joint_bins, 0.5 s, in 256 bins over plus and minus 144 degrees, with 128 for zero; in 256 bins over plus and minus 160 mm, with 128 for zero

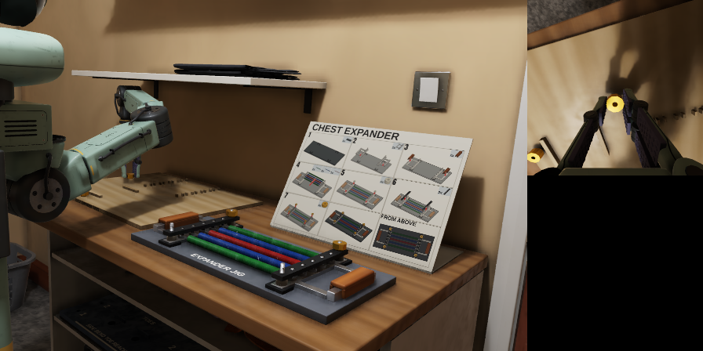R joints -6 107 -89 64 -75 98 -1, 714 396 51, 1 1 -100, 95 -30 1, 25. Torso joints 557. Base. Camera -174 -944 354, 75 64 -19, 66 -75 5

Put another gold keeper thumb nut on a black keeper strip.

147 129 134 153 132 127 117 33 127 128 128 128
